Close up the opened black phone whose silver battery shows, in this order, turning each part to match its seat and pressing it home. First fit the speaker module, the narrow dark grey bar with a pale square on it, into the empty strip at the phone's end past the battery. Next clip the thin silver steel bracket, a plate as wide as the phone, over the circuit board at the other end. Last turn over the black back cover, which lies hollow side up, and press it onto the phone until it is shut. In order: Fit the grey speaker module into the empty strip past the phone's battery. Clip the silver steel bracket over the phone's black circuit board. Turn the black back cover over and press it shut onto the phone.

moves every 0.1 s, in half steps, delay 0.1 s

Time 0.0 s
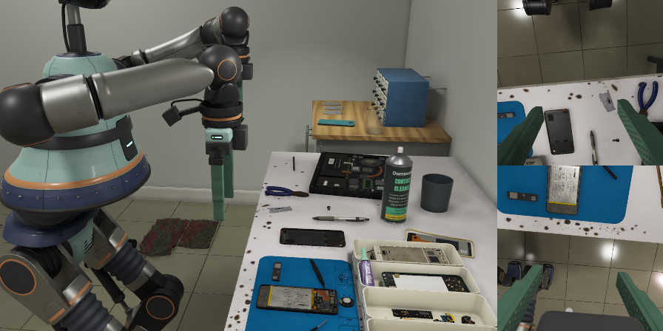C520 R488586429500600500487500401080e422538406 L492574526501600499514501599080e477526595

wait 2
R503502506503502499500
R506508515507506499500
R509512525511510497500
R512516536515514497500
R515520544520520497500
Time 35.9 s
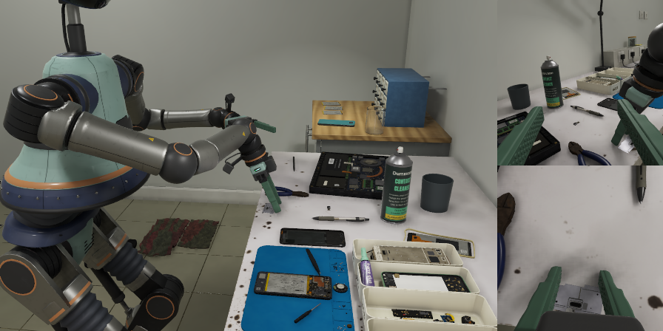C520 R519640540539592495492498400040e460584481 L511598588560500420420500440080e403601645

R471512507502494505500
R476512503500496504500
R476512503500496504500
R472512505501496507500
R478510502502496505500
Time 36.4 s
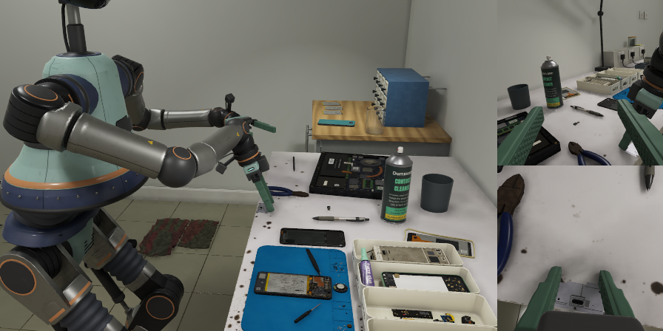C520 R513640541538592497496498400040e460586479 L511598588560500420420500440080e403601645

R487508500
R488508498
R489508499
hold
hold
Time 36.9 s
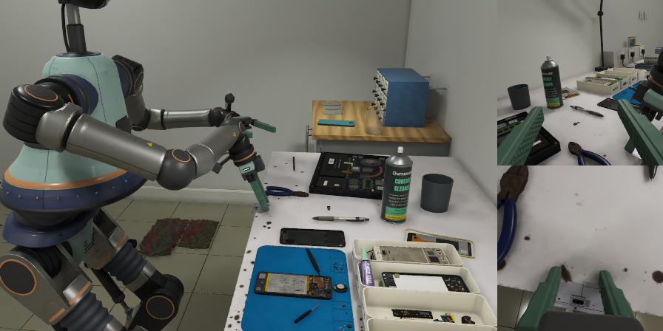C520 R511640541538593497497498400040e459586478 L511598588560500420420500440080e403600645

R501504498499500502537
R503500499
R500494500502502501500
R493488501502504501500
R482490499500508500500
R472496501500510500500
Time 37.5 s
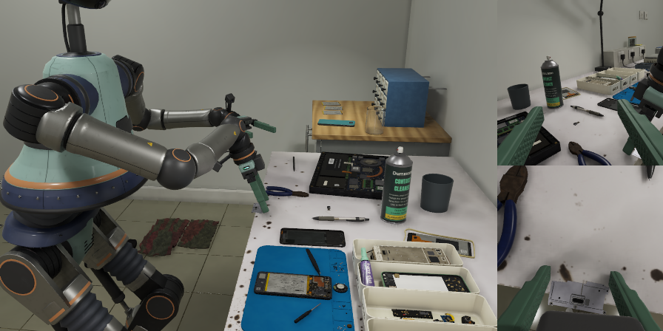C520 R510639541537593497495498400072e459586478 L511598588560500420420500440080e403600645

R470502500500510500500
R477504501500510500500
R486510501
R493514501
R498514499
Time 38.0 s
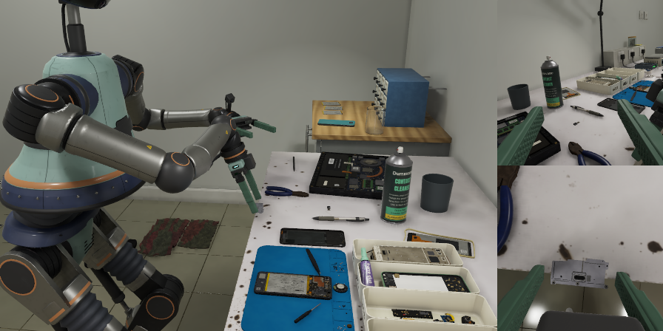C520 R504640541537593494488499401077e458589478 L511598588560500420420500440080e403600645

R500508500
R502504501
R502504501500500500500
hold
hold
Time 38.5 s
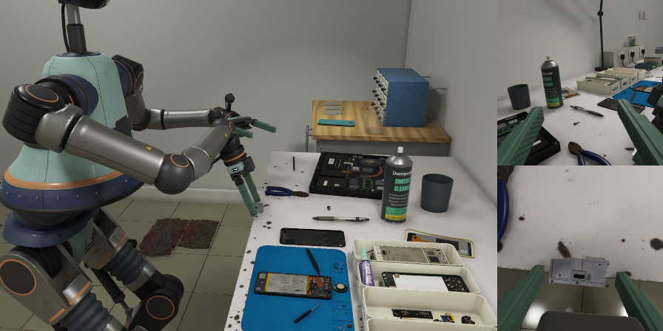C520 R504641541537593493487498401077e458589479 L511598588560500420420500440080e403600645

R502504501500500500485
hold
hold
hold
R501504498500500500495
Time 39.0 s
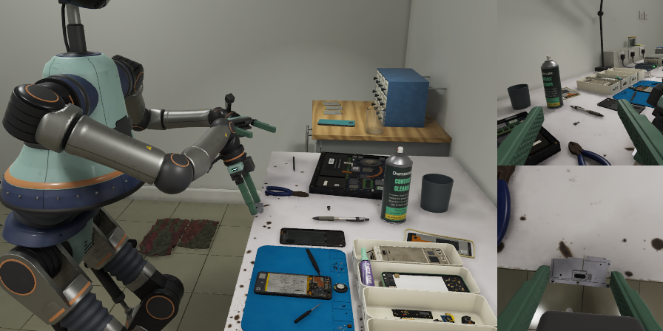C520 R504641542537593493487498401065e458589479 L511598588560500420420500440080e403601645

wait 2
R501494498
R501480498
R500460496
R501450489e513474489
R506454472
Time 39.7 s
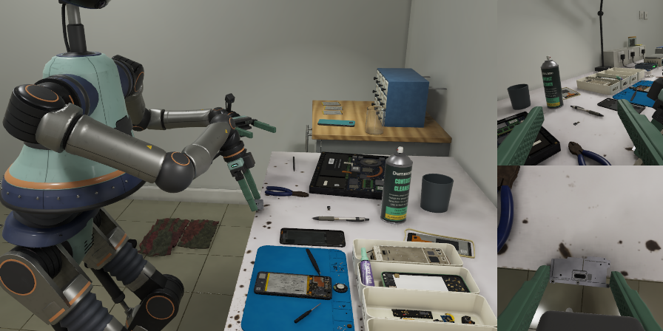C520 R504635541537593494487498401065e460586478 L511598588560500420420500440080e403600645

R512466452
R520484429
R525494411
R527500403
R527502403
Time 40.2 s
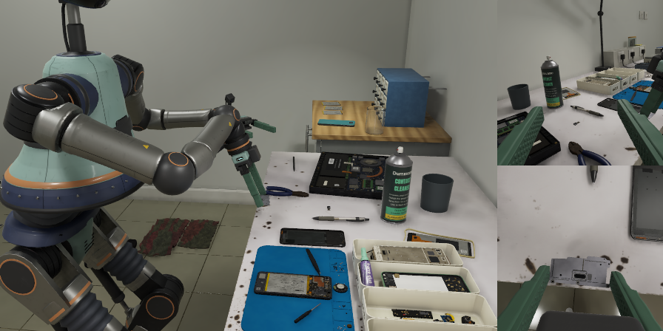C520 R509629523537593494487498401065e459584461 L511598588560500420420500440080e403600645

R527502403500502500500e483494422
R525502402e479490425
R527500403e474490429
R526502405e472492435
R527502403500500500500
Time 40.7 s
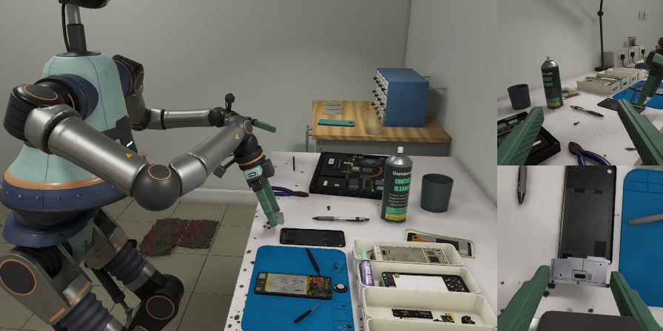C520 R517629497537593494487498401065e454582441 L511598588560500420420500440080e403600645

R527500403
R527500403501502498500
R527502403
R527502403
R527502403
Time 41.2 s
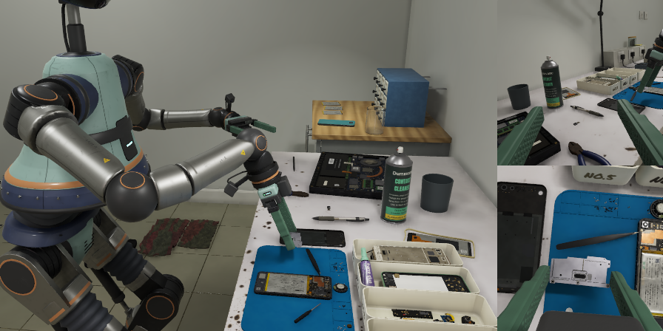C520 R524630470537593494486499401065e446580429 L511598588560500420420500440080e403600645

R526502405e481484472
R525504411e486484476
R520510429
R513518450
R509518475
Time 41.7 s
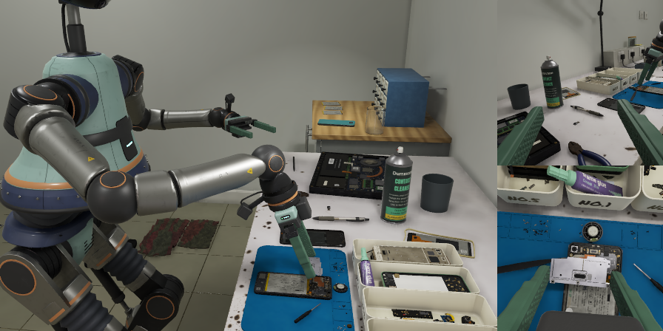C520 R530632448537593494486499401065e443578423 L511598588560500420420500440080e403601645

R503518490
hold
hold
hold
R500506500
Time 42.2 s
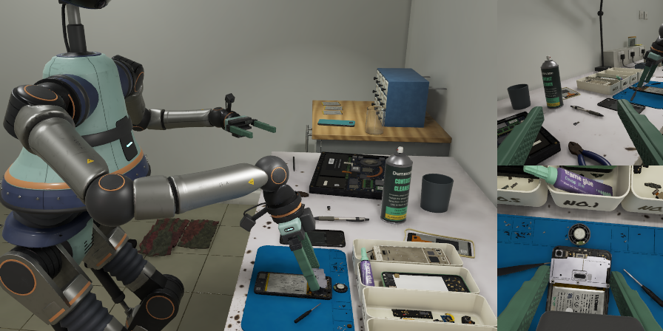C520 R531634445537593494486499401065e442579424 L511598588560500420420500440080e403601645

R500512500
R500516500
R500514500
R500512500
R500508500500498500500
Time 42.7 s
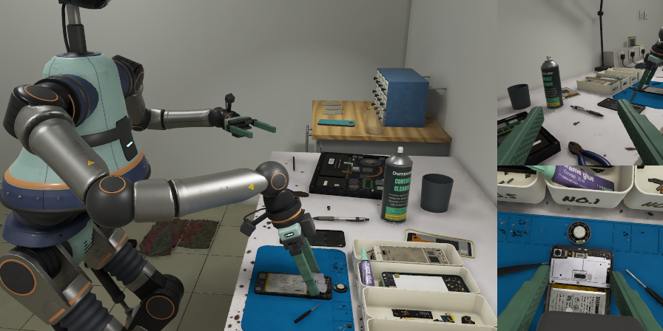C520 R531638445537593494486499401065e442580424 L511598588560500420420500440080e403601645

hold
hold
R500502500500500500510
R500502500500500500506
hold
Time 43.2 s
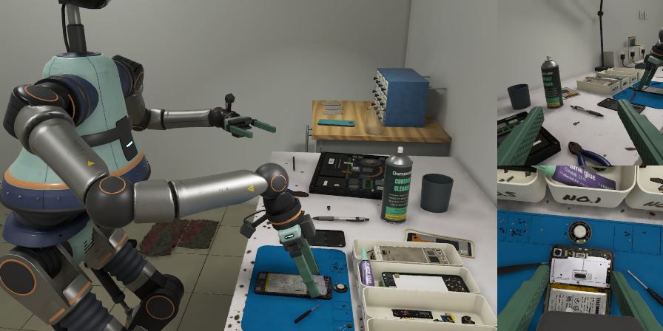C520 R531638445537593494487499401071e442580424 L511598588560500420420500440080e403601645

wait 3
R499500497
R499496497
R500492500
R501488503
R502488501
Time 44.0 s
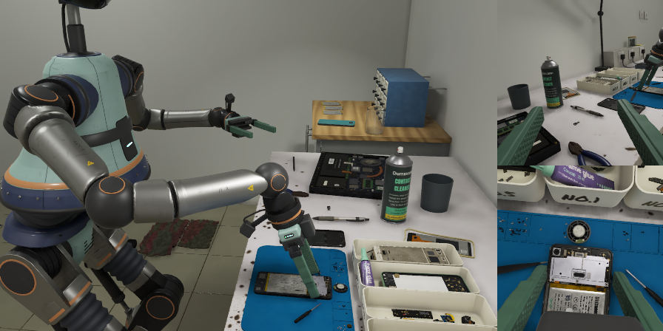C520 R531637445537593494487499401071e442580424 L511598588560500420420500440080e403601645

hold
R500498500
hold
hold
R500500500500500500463
hold
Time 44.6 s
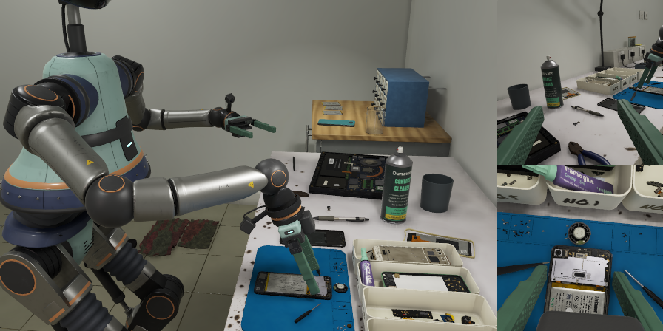C520 R531636445537593494487499401071e442579424 L511598588560500420420500440080e403601645

hold
hold
hold
hold
hold
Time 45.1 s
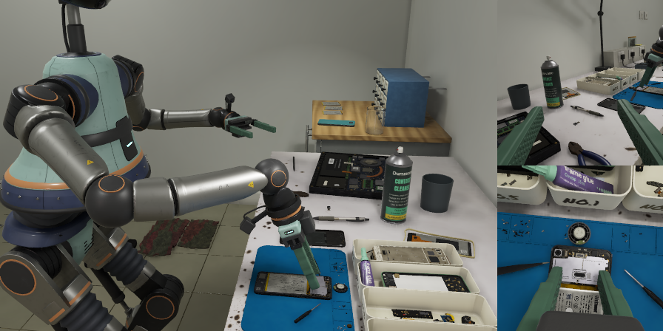C520 R531636445537593494487499401034e442579424 L511598588560500420420500440080e403601645

R505500498502502501500
R513500498
R514502499501502498500
R513506498
R506514497
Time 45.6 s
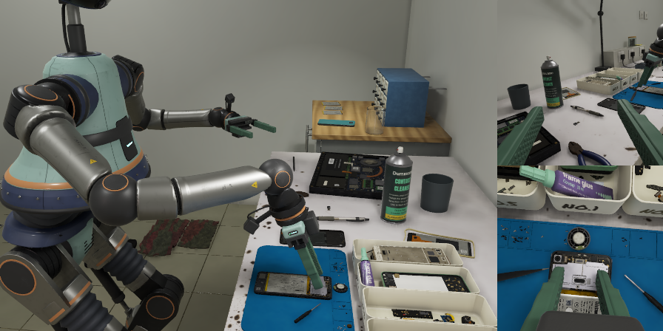C520 R533636445537593495485500401034e444580426 L511598588560500420420500440080e403601645

R502518501
R498520504
R496524503502500501500
R495530504
R495534504
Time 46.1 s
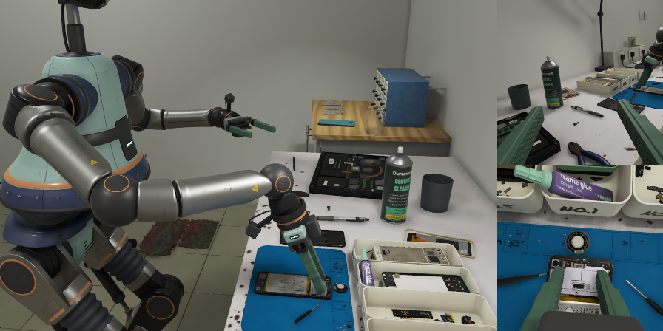C520 R534638445539592494485500401034e444581426 L510598588560500420420500440080e403600645

hold
hold
R495532504
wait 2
R496522503502500505540
R496510503502500505540
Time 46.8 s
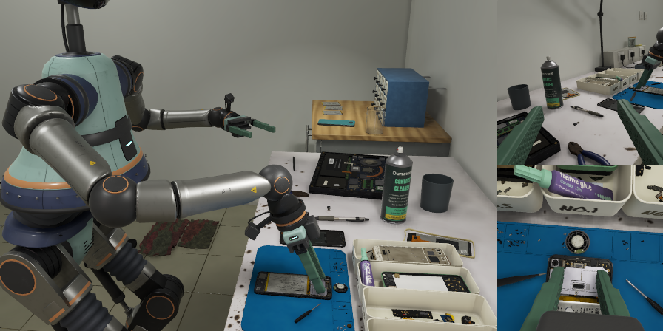C520 R534638445538592494485500401035e444581426 L510598588560499420420500440080e403601645

R496488503503500504540
R496466498501500503535
R502452517
R504460539501500503500
R507478563502500505500e530486528
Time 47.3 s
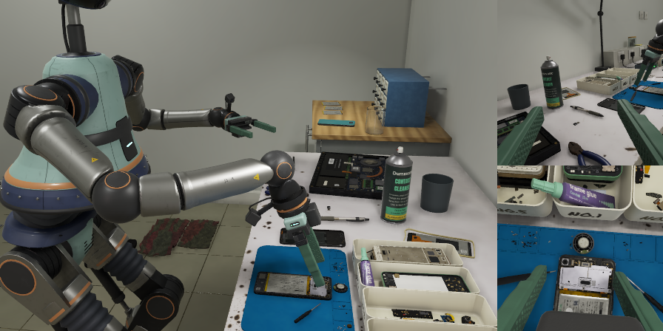C520 R534630449536593495485500401079e446578427 L511598588560500420420500440080e403601645

R509494580501498507500
R510504592501498507500
R509506596501500507500
R508508595501500507500
R509508596501498507500
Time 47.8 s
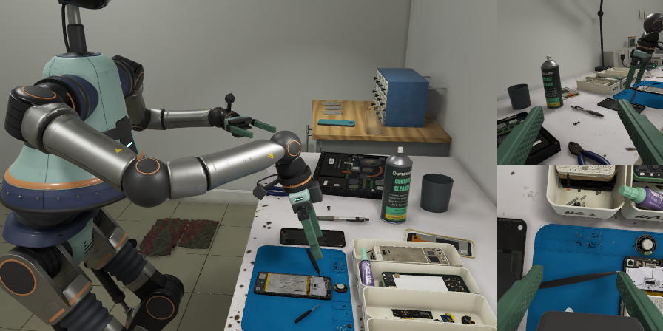C520 R536631473530595496486500401079e456577442 L511598588560500420420500440080e403601645

R510506594501498507500
R509506589502500505500
R507512576502500505500
R505518557
R504518534501498503500
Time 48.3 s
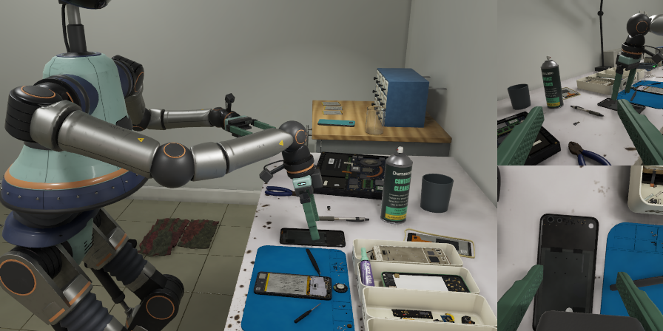C520 R538633495525597497487500401079e463576461 L511598588560500420420500440080e403601645

R500516516
R500508504
hold
hold
R500506500
R498510499
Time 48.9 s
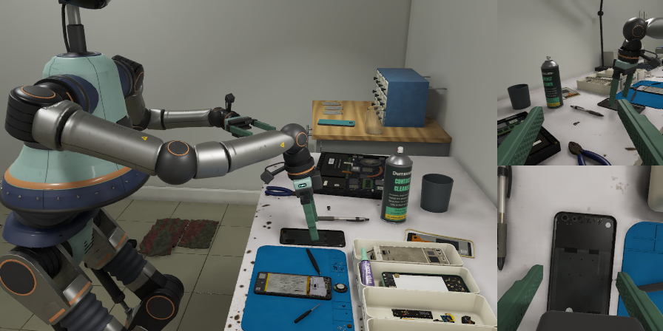C520 R538636497524597497488500401079e463577463 L511598588560500420420500440080e403601645

R496514498e498500495
R496514498
R498512499
R500514500
R501510498
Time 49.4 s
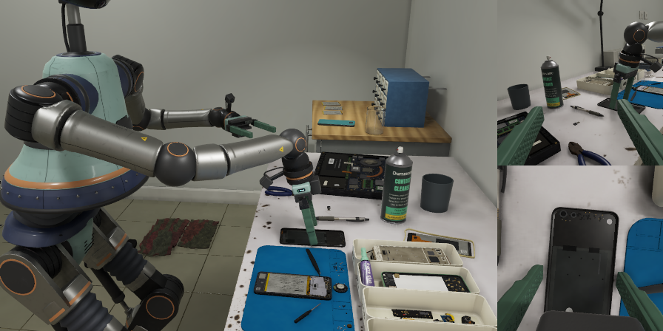C520 R538639497524597497488500401079e462578463 L511598588560500420420500440080e403600645

R500506500
hold
hold
R500504500500500500491
hold
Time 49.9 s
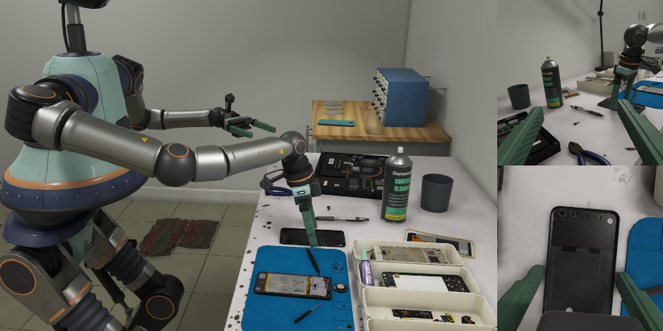C520 R538640497524597496487499401076e462578463 L511598588560500420420500440080e403600645

R501504503
hold
R501504503503498499493
R501504503503498499504
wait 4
R501494503
R499482502
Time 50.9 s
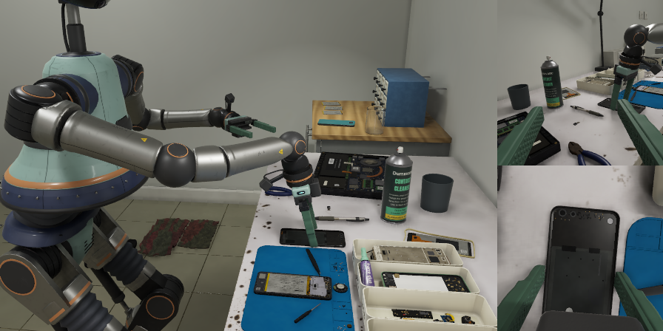C520 R538640497524597497488499401075e462578462 L511598588560500420420500440080e403600645

R496466500500504500500
R492456498500510500500
R484460500500518500500
R475468500499524502500 L499500497
R470476502499530502500 L496504486500502500500
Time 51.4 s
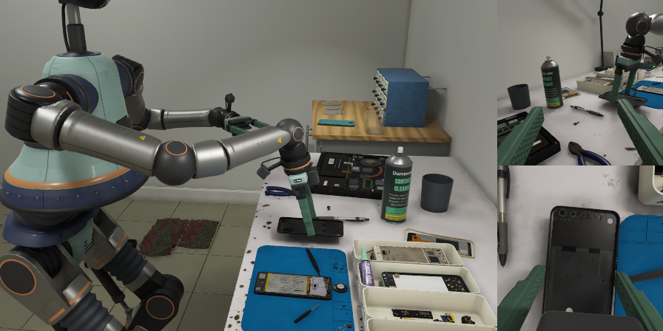C520 R535631497524597495478500402075e462576459 L511598588560500420420500440080e403600645

R467480503500532500500 L492508473499504502500
R464482503500534500500 L485514451500506500500
R464482503501534503500 L480520432500508500500
R466482504501534503500 L477524421500510500500
R466482504500534500500e500496496 L475524416500512500500
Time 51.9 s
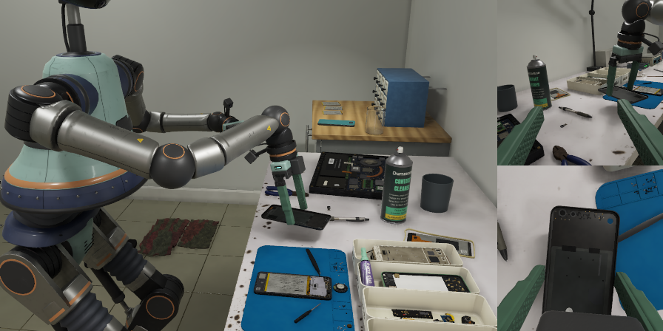C520 R526625498521597488450500414075e462577457 L507601576556500417417500444080e404603642

R464482503500534500500e501498498 L473524415502512501500
R465482502499534502500e499502502 L473524415502510501500
R464482503499534502500e499502502 L475524416500510500500
R463482505499532502500e501494498 L475524416500512500500
R466482504500532500500e503486495 L475524416500512500500
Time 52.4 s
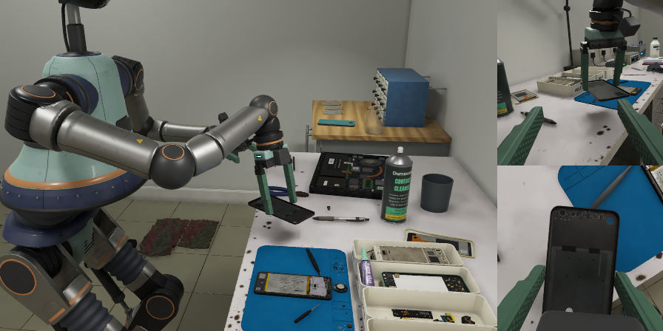C520 R516620499516597481425500434075e462576457 L501608552547500412412500453080e409609637

R466482504502534501500e505482496 L475524416499510502500
R466482504501532503500e505480496 L477524420499510502500
R469486503499528502500e505480496 L484520425502510501500
R478488504500522500500e503482495 L494514435
R486492501500514500500e502488496 L503506447500502500500
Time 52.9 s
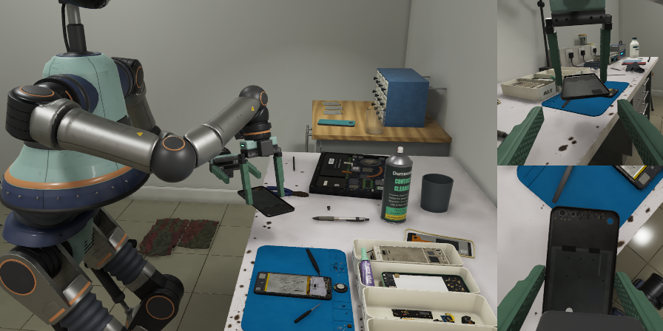C520 R507615500510597477409500458075e463571456 L496614530538500408408500462080e417614629

R494496499500508500500e501494498 L508502464500502500500
L508502477
L505502491
hold
hold
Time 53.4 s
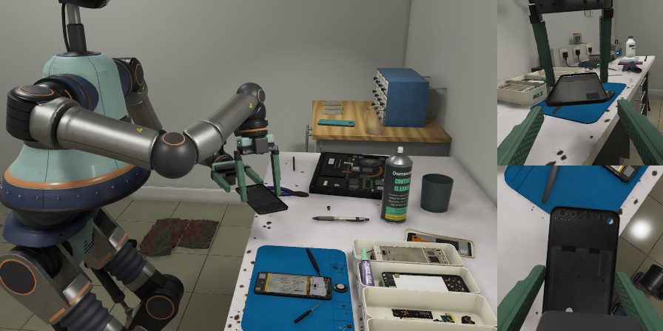C520 R506614500509597477407500463075e463570455 L497615522538501407407500462080e421616626

hold
hold
L499500502
L496500503
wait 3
L506498497
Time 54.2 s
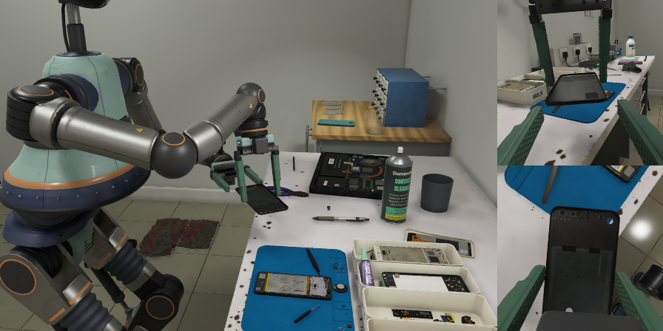C520 R506614500509597477407500463075e463571455 L497615523538501407407500462080e421616626

L511498492
L514500483500502500500
L516500475
L515500467
L515500465
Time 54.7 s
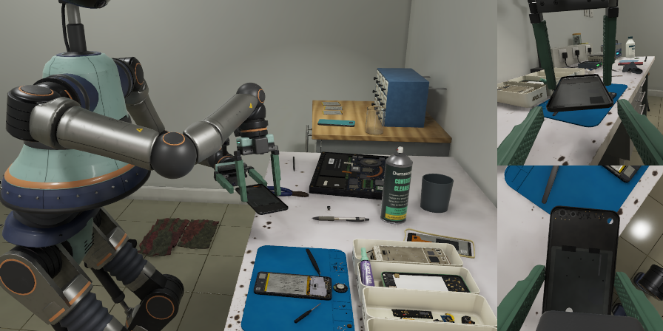C520 R506614500509597477407500463075e463571455 L500614518537500407407500463080e426617622

L511500472
L509500480
hold
L502500496
hold
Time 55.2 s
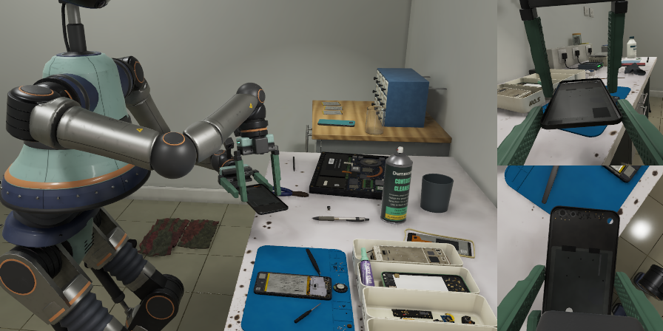C520 R506614500509597477407500463075e463571455 L503614512537501407407500463080e430617619

hold
L500500500500500500491
hold
hold
hold
L501500503500500500493
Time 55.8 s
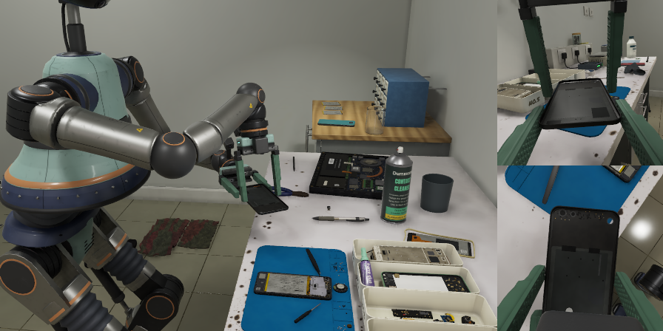C520 R506614500509597477407500463075e463571455 L502614512536501407407500464076e430617619

hold
L502500501500500500504
R498500499
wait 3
R498500499499498502510
hold
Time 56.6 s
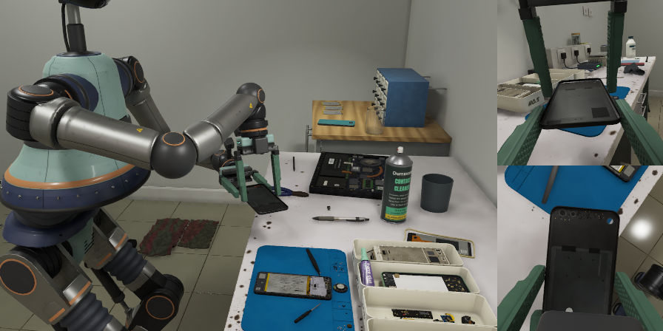C520 R506614500509597477407500463075e463571455 L502614512536501407407499464076e430617619

hold
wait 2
L500500500
R500496500
R499486502e502486496
R499476502e505474496 L500500500496498512500
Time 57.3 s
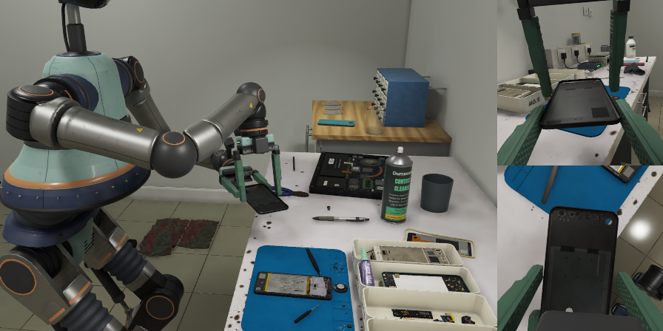C520 R506613500509597477407499462080e463569455 L503614512536500407407500464076e430617619

R500472500e505470496 L500502500487500532500
R500480500 L498500499479500557500
R500492500 L498500499469500579500
R500498500 L500500500464500592500
L500500500463500598500
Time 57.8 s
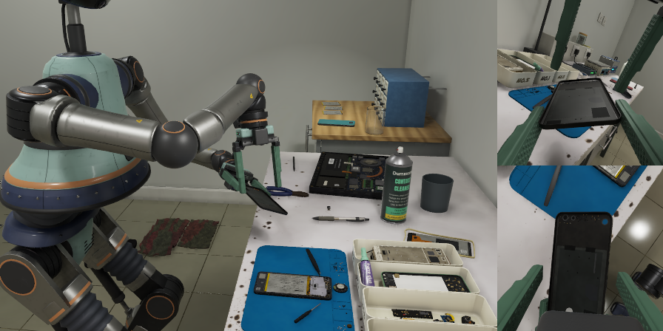C520 R506609500509597477407499462080e464565455 L502614512536500407425441471076e433615622

L500500500463500603500
L500500500463500603500
L500500500462500604500
L500500500461498602500
L500500500461498602500
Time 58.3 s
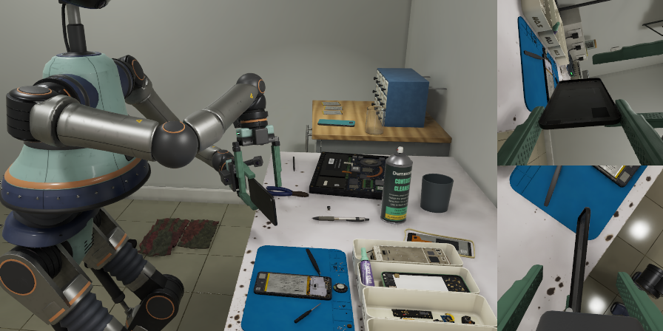C520 R506609500509597477407499462080e464565455 L503614512536500407508400503076e439609627

L500500500460500603500
L500500500461500602500
L500500500462500604500
L500500500464500596500
L499500502466500588500
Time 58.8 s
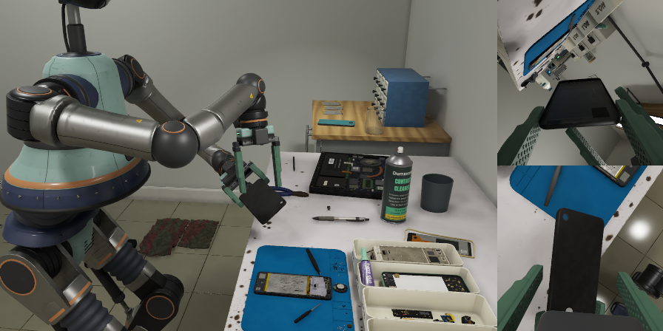C520 R506609500509597477407499462080e464565455 L503614512536500407584456533076e443605629

L499500502472500573500
L500498500481500551500
L501500498488500530500
L498500499495500513500
L498500499
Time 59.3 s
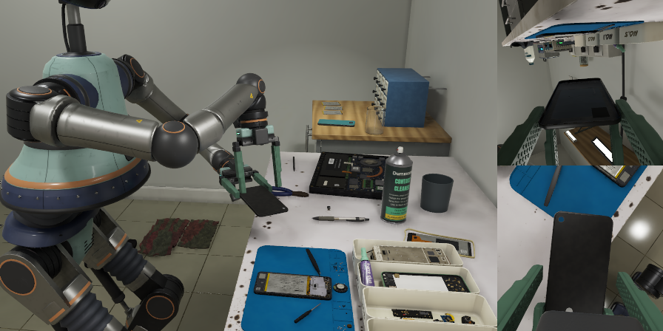C520 R506609500509597477407499462080e464565455 L502614513536500407593501536076e444604629

hold
hold
R500506500502500501500
R501514498e500496496
R501522498501502503500e498494492
R501524498e498496495
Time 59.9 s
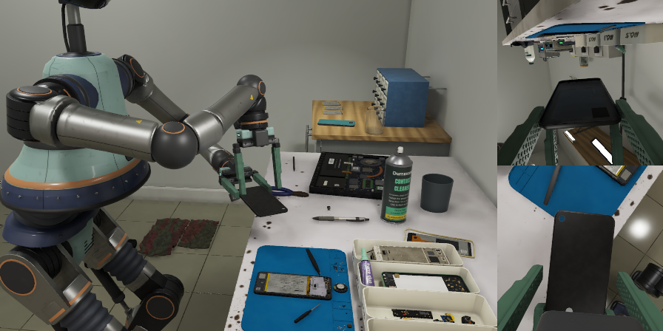C520 R506611500508597477407499463080e464565454 L502614512536500407593500536076e444604629

R500522500502502501500e498498495
R501518498e500496496
R500512500e500492496
R498508499e500490496
R500504500e499498497
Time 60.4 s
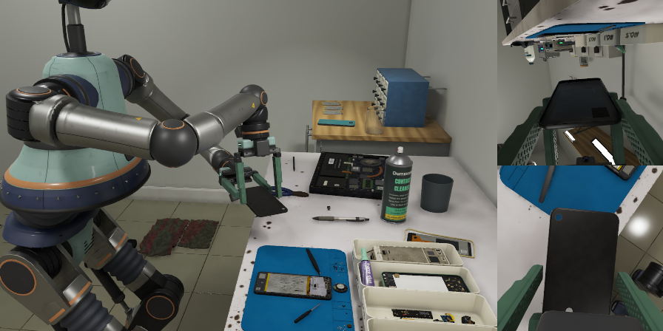C520 R506616500507597478407499464080e464563453 L502614512536500407593500536076e444604629

hold
hold
hold
R500500500500500500490
hold
